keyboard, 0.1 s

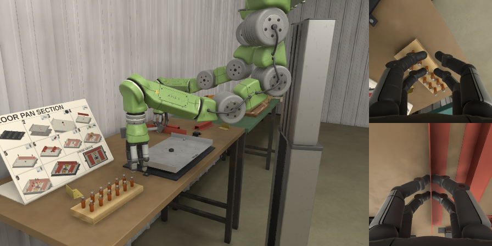R -131 470 1587, 0 100 0, 46 0 89, 0, tips 18 -5 146, 18 6 146, -18 6 146, -18 -5 146. L -146 382 837, 0 100 0, 38 0 -92, 13, tips 19 15 147, 18 -14 147, -18 -15 146, -18 14 147. Base. Camera 1352, 1 27 96, 100 -2 0

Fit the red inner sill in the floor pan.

R> a1 r10
